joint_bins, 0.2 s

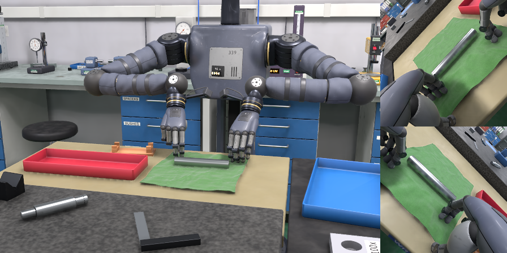R joints 67 39 -85 128 34 -83 75, 447 -70 815, 1 0 -100, 97 24 1, 45, tips 14 16 124, 24 76 126, 6 76 125, -10 40 66, -21 39 59. L joints 66 48 -85 132 34 -81 76, 440 115 815, 1 0 -100, -98 18 -1, 43, tips 14 -18 124, 21 -76 125, 4 -75 125, -12 -76 122, -27 -78 109. Torso joints 599. Base. Camera 1682 349 1238, -92 -29 -26, -29 96 -1

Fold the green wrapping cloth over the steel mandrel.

129 128 129 128 129 128 128 72 128 129 128 128 125 128 128 126 128 128 128 128 128 128 128 129 128 129 128 129 127 128 68 128 128 128 128 129 128 128 130 128 128 130 128 128 130 128 128 128 128 128
